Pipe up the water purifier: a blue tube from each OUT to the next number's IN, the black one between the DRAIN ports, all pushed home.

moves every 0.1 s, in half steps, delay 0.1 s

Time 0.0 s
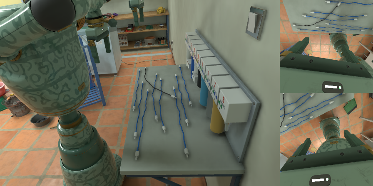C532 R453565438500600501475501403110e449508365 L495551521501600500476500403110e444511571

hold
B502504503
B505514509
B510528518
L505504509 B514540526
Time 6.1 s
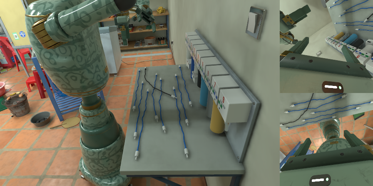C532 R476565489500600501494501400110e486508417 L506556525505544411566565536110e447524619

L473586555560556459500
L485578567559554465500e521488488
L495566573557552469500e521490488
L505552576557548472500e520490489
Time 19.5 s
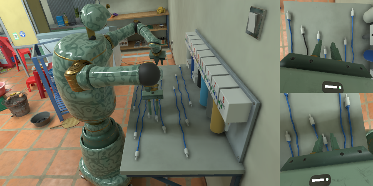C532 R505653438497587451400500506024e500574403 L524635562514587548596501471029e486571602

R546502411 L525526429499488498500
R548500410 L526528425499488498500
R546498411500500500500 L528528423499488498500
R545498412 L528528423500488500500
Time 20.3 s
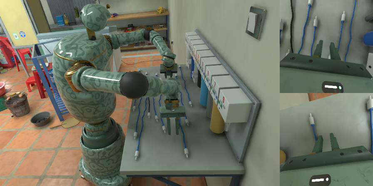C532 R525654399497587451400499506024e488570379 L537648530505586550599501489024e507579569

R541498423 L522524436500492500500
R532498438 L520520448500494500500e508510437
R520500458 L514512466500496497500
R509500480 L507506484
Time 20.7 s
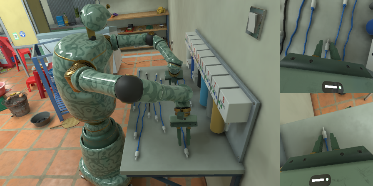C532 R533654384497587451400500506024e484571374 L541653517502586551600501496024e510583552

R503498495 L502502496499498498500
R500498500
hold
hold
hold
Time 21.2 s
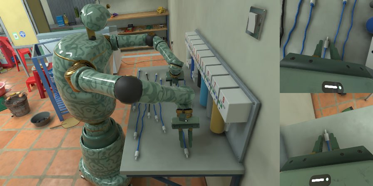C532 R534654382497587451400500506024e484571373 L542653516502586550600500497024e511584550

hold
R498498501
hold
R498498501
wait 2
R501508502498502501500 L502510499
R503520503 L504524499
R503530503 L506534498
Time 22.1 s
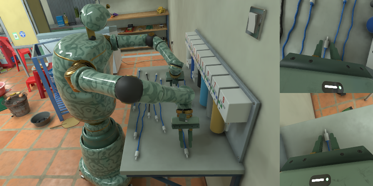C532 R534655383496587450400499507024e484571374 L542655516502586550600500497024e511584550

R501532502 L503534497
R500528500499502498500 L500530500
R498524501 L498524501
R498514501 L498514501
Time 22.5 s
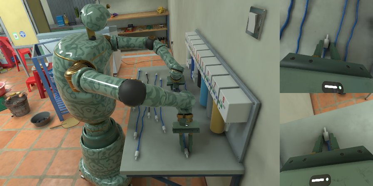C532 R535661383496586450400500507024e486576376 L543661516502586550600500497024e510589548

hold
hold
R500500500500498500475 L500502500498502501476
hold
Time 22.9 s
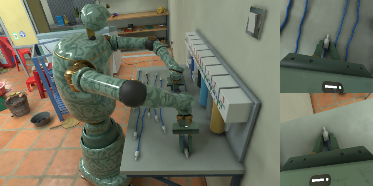C532 R535663383496586450400500508024e487577376 L543663516502586550600499497024e510590548

L497502500501500502500
hold
hold
hold
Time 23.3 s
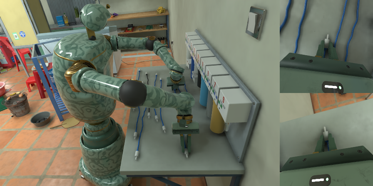C532 R535663383496586449400500507014e486577376 L543663516502586551600500497014e510590547

R500488500 L497490500
R501472502 L497474497498502501500
R501448504500494500500 L499448493498508501500
R501432504500484500500 L501432489500516500500
R504434502500474500500 L504434486500524500500
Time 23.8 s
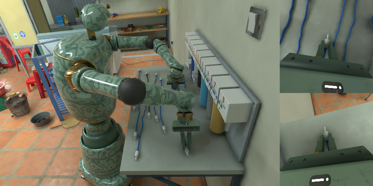C532 R535659383497586450400500506014e485573375 L543659515502586550600500495014e511586548

R504446499501468502500 L506444485500532500500
R506456498501466502500 L506454485500536500500
R507460499500464500500 L506460485500536500500e498472510
R507462499500464500500 L505462483500536500500e496474511
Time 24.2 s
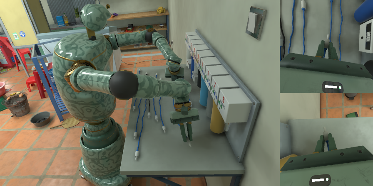C532 R536645383508587451401500483014e480565371 L544645512514586548596500472014e511576549

R507462499500464500500 L505462481500538500500e496474508
R507462502500464500500 L505462478500536500500
R507460505500464500500 L505460475500536500500
R509458508501464502500e470492478 L506458472498536501500
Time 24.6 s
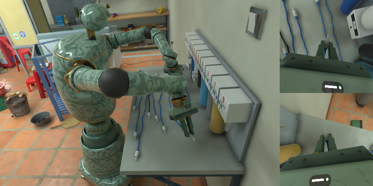C532 R538637383522586455410500457014e474560367 L546637508527586543585500447014e510570550

R509456511501464502500e472502479 L505456465498536501500
R508454517500464500500e476500483 L504454458500536500500
R509450521500464500500 L505452452500538500500
R509448524500464500500 L506448447500538500500
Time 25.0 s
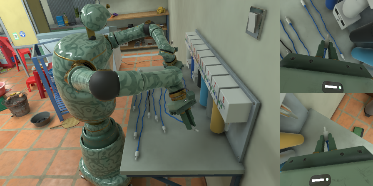C532 R540628386532587462425499434014e468559363 L547628500537587534568500426014e509564549

R510448525500464500500 L504448445500536500500
R510450525500464500500 L503450443500536500500
R510450528500464500500 L503452443497536500500
R510452528500464500500 L503452446498536501500
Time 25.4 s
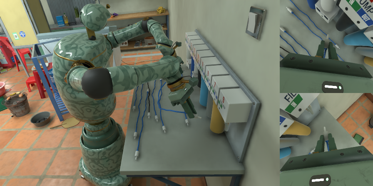C532 R542617391542587472445499416014e464556361 L548617488545586523545501411014e507558545

R508452529501464502500 L503450446500538500500
R509452526503464500500 L503452446500538500500
R507454525502464499500 L503454446499536498500
R507456525500466500500 L502458452499534498500
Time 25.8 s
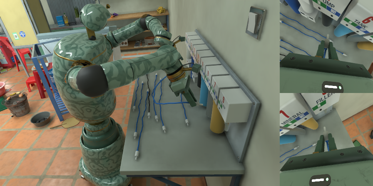C532 R544607397547587484470499405014e462554361 L549607477549587510519501402014e506554541

R506462523500470500500 L500462456498530501500
R504472517500478500500 L502472468498522501500e499502493
R502482509500488500500 L501482479500514500500
R501490504500494500500 L501492492
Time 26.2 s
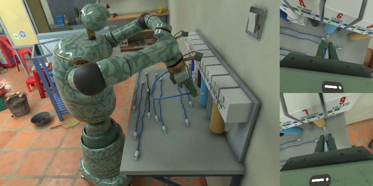C532 R545599401550587494490499401014e460553361 L549600468550587500499500400014e505552538

L499496498499502498500
hold
L498500501500500500500
B500499500
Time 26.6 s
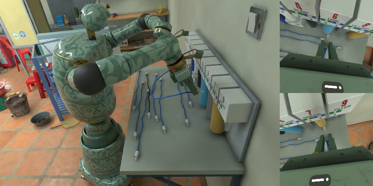C532 R546598402550587496494499400014e460552361 L549598466550586497494500400014e505552538

B500492500
B499480500
B499468500
B499461500
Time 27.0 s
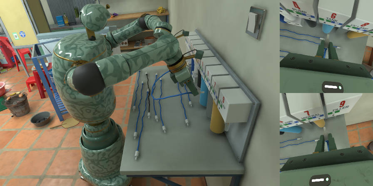C532 R546597401550587496494499400014e460552357 L549598465550587497494500400014e504552534

B499460500
B498464501
B499474501
B500488500
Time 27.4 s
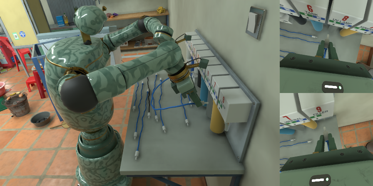C532 R544598382550587496494500400014e459552341 L548598446550587498494501400014e503552518

hold
R501498507
hold
L497498497
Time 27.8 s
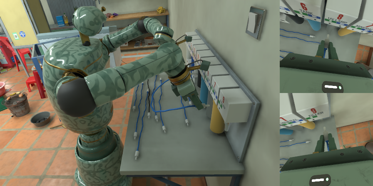C532 R544598380550587496494499400014e459552338 L548598444550587497494500400014e503552515

hold
hold
hold
hold
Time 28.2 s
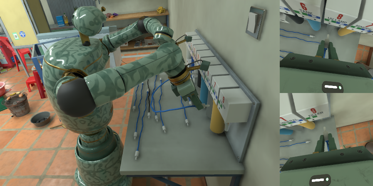C532 R544598379550587496494499400014e458552338 L547598443550587498494500400014e503552515

hold
R503504507 L504504492
R509512518 L509512482
R520524530 L518524465
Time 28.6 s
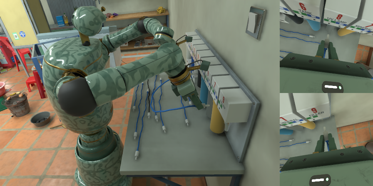C532 R544599380550587496493499400014e459552338 L548599442550587498494500400014e503552514

R528534541 L525532451
R534540542502498499500 L531538452
R535538534 L534538459
R532528518 L532528476
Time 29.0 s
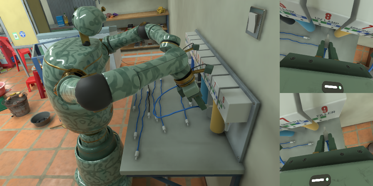C532 R550605387550587496494499400014e467553343 L553605434550587498495501400014e503558504

R528518506 L528518490
R524508501 L524510498
R524502498 L524502498499500498500
R524500498 L524500498
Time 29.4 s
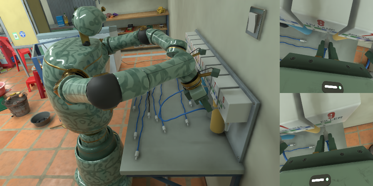C532 R557610390550587497494500400014e473555347 L560610431550587498494501400014e502563498

R526500500500500497500 L526500500499500496500
R528502500499500496500 L529502497
R534502498499500493500 L536502497498502494500
R537502498 L537502495499502493500
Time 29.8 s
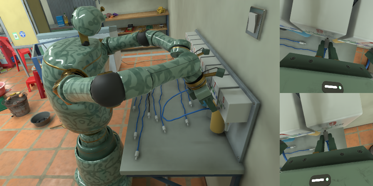C532 R561610389550586496493500400014e475556349 L564610431550586498495500400014e502565495

R543504496499498493500 L542504494
R536504497499498493500 L535504495
hold
hold
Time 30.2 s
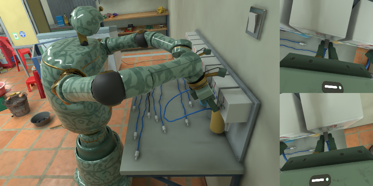C532 R562610389550586496493500400014e477556351 L565610431550586498495501400014e501566492

R532502498 L533504496
R523502500501498494500 L523502497498502494500
R512500498500498497500 L512500498497502497500
R500498500502498499500 L502498499499502498500
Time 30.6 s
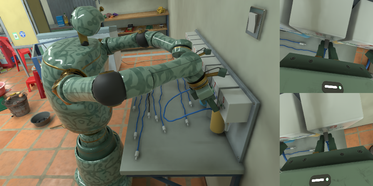C532 R562610389550586496493500400014e477556350 L565610431550586498495501400014e501566493

R491496502500498500500 L493498501498502501500
R491496502 L492498499
hold
hold
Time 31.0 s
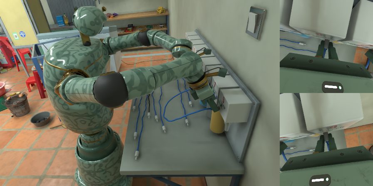C532 R562610389550586497494500400014e476555349 L565610431550586497494500400014e502564495

R491496502501500502512 L493498501500500500512
hold
hold
hold
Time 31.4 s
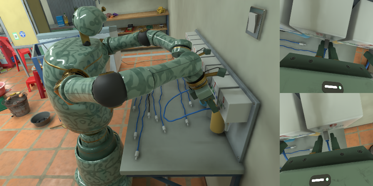C532 R561610389550587497494500400026e475555349 L565610431551586497494500400016e502564495

hold
R500500500 L498498501
hold
hold
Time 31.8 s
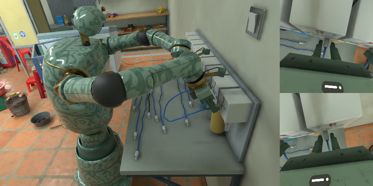C532 R561610389549587497494500400026e475555349 L564610431550586497494500400026e502564496

R496492501 L496492501
R490482500 L490482500
R475466505499502498500 L482468512500498500500
R458452511499508498500 L471454531500492500500
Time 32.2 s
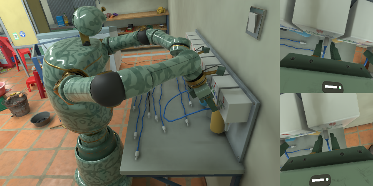C532 R560608389550587497494500400026e475555349 L563608431550586497494500400026e502563496

R441452519500518500500 L467454561500482500500e505460557
R429470527500528500500 L469472589500472500500e510468572
R427486531500534500500 L476492607501466502500e508478583
R428496532500536500500 L480504612501464502500
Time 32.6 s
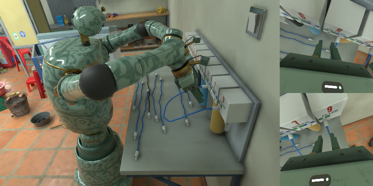C532 R547600394549586489479500402026e470549348 L557600445551586504509500400026e503555508

R427500534501536502500 L483510612500464500500
R425506535501536502500 L485518612501464502500
R427510536498536501497 L490528611501464502497
R427514536498536501500 L493536609501464502500
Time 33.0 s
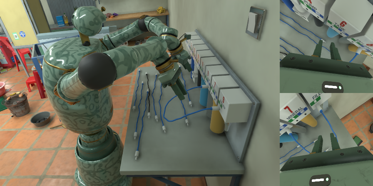C532 R532600401545586477454501411026e470543351 L553603468547586517534500406024e503552525

R429516537500534500500 L496540606500464500500
R428518535500534500500 L496544603501464502500
R431522535501534502500 L498548599501466502500e495526558
R432526534501534502500e528490547 L500550598501468502500e494532556
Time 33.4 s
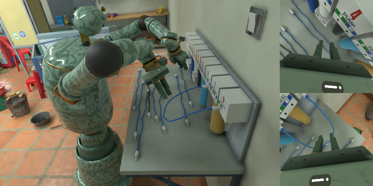C532 R517604408538586467434500425023e473539359 L553612491541587528557500418023e502555539

R435530534500534503500 L500552598502468499500e491530556
R441532535498534501500 L501552597502466499500e490532552
R448542534500532500500 L500552595500466500500
R455548534501532502500 L500552595501466502500
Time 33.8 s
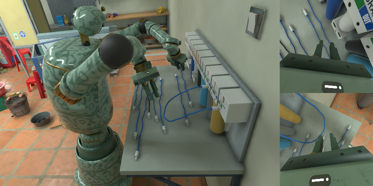C532 R505610415529586459419500442023e480538370 L553622509534587536573500432023e501562551

R461554531501534502500 L502550594502468499500
R467562532500534500500 L500552595502466499500
R475572533500534500500 L500552595500466500500
R482578532502534499500 L500550595500466500500
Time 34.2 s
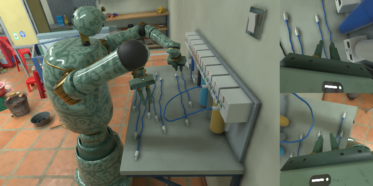C532 R496624423517586452406500466023e490546381 L554635532523587545589500455023e498568561

R487582531502534499500 L499550594500466500500
R492586532500536500500 L499550594500464500500
R505588532500534500500 L499550594502464499500
R520584528502532499500 L501548590502468499500
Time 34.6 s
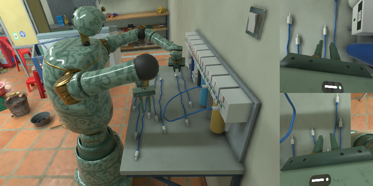C532 R494642430503586449400500493023e499562391 L554646553510587549598500480023e495575567

R545562518502524499500 L500534564500476500500
R579530505 L498514530
R601506495e500504500
R609498491 L499498498
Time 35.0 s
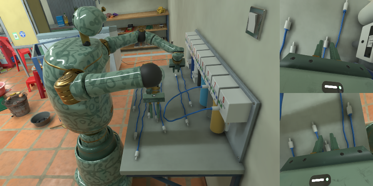C532 R507653433496586449400500507023e501572396 L554653564503587549600500494023e493580570

R607496493
R609496494
R606496494
R599496495
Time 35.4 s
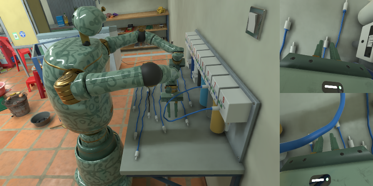C532 R530653431496586450400499507023e501573400 L554653564503587550600500494023e493580570

R580496494
R554496497
R532496498
hold
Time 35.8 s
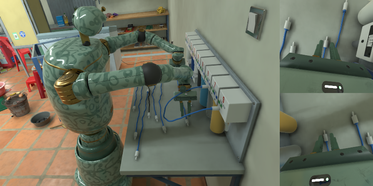C532 R545653430496587450400499507023e502577408 L554653564503587550600500494023e493580570

hold
hold
R500498500
R500500500
R498506501 L499506498
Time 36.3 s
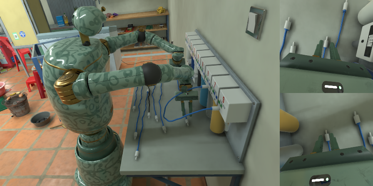C532 R546652430497587450400500506023e501577409 L554652564503587550600500494023e493580570

R500514503 L502514499
R500524503 L502524499
R500530503500502500500 L503528500
R500530503 L500528500
